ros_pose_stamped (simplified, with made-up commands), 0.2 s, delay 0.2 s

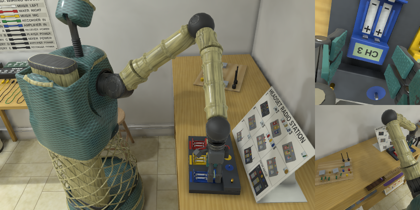R -156 -825 61, 3 1 -100, 92 39 3, 68. Base. Camera -880 -1000 901, 71 41 -57, 47 -88 -5
pose: {position: {x: -0.1558, y: -0.8248, z: 0.0612}, orientation: {x: 0.553, y: 0.833, z: 0.009, w: 0.009}}
gripper: {position: 0.0676}
base: {forward: 0.0000, left: 0.0000, turn_left: 0.000}

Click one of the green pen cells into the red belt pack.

pose: {position: {x: -0.0972, y: -0.8030, z: 0.1130}, orientation: {x: 0.560, y: 0.828, z: 0.009, w: 0.009}}
base: {forward: 0.0001, left: 0.0000, turn_left: 0.000}
